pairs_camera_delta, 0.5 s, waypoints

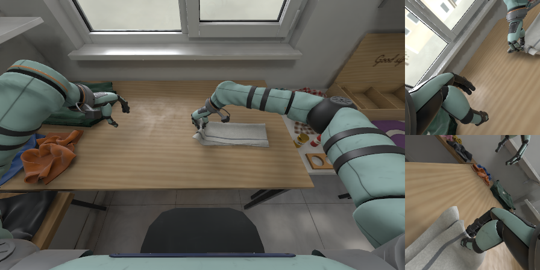R -14 -38 609, 0 58 82, -100 -3 2, 4, tips 14 24 105, 19 41 105, 6 41 107. L -270 -60 445, 0 58 82, -21 80 -56, 50, tips 13 -8 104, 18 -71 105, 4 -71 106. Base. Head 0 49. Camera 1382, 0 -58 -82

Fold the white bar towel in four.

R: position x=+49 y=-29 z=-44 rotation rx=-0.2 ry=+0.2 rz=+0.2 grip=-4 thumb thumb_x=+1 thumb_y=+21 thumb_z=-7 index index_x=-4 index_y=-13 index_z=-6 middle middle_x=-1 middle_y=-10 middle_z=-5 | L: position x=+0 y=+1 z=+0 rotation rx=-0.1 ry=-0.2 rz=-0.4 grip=-1 thumb thumb_x=+0 thumb_y=+0 thumb_z=+0 index index_x=+0 index_y=+0 index_z=+0 middle middle_x=+0 middle_y=+0 middle_z=+0 | base forward=+0 left=+0 turn_left=+0.0 | head pan=-0.1 tilt=+0.0
